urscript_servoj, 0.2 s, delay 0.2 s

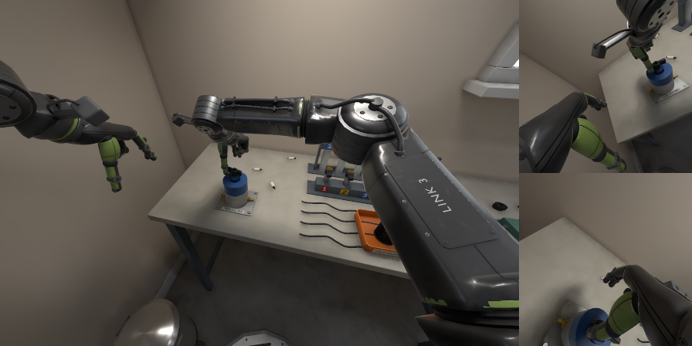R joints 108 1 -102 70 75 -86 92, 578 35 996, -1 0 -100, 93 -37 -1, 83, tips 15 -4 124, 24 94 125, 7 94 125, -10 41 64, -22 39 58. L joints 102 64 -69 117 84 -88 40, 445 246 1087, 0 1 -100, -97 23 1, 96, tips 15 11 123, 24 -101 126, 6 -105 126, -10 -40 66, -21 -39 59. Torso joints 359. Base. Head -6 40. Camera 107 -6 1337, 76 -8 -65, -10 -99 0
servoj([1.8856, 0.0098, -1.7866, 1.2258, 1.3023, -1.4950, 1.6011]) # right
rq_move(36) # right
set_thumb([0.015, -0.004, 0.124]) # right
set_index([0.024, 0.094, 0.125]) # right
set_middle([0.007, 0.094, 0.125]) # right
set_ring([-0.010, 0.041, 0.064]) # right
set_little([-0.022, 0.039, 0.058]) # right
servoj([1.7723, 1.1120, -1.2069, 2.0425, 1.4746, -1.5318, 0.7009]) # left
rq_move(0) # left
set_thumb([0.015, 0.011, 0.123]) # left
set_index([0.024, -0.101, 0.126]) # left
set_middle([0.006, -0.105, 0.126]) # left
set_ring([-0.010, -0.040, 0.066]) # left
set_little([-0.021, -0.039, 0.059]) # left
set_torso([0.359])
set_base([0.000, 0.000, 0.0000])
set_head([-0.1041, 0.6996])

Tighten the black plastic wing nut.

servoj([1.8915, 0.1352, -1.8033, 1.3098, 1.2907, -1.3713, 1.4537]) # right
rq_move(45) # right
set_thumb([0.015, 0.000, 0.124]) # right
set_ring([-0.010, 0.040, 0.066]) # right
set_little([-0.021, 0.039, 0.060]) # right
servoj([1.7732, 1.1094, -1.2074, 2.0439, 1.4736, -1.5331, 0.7044]) # left
set_thumb([0.015, 0.012, 0.124]) # left
set_index([0.024, -0.104, 0.125]) # left
set_middle([0.006, -0.105, 0.125]) # left
set_little([-0.021, -0.039, 0.058]) # left
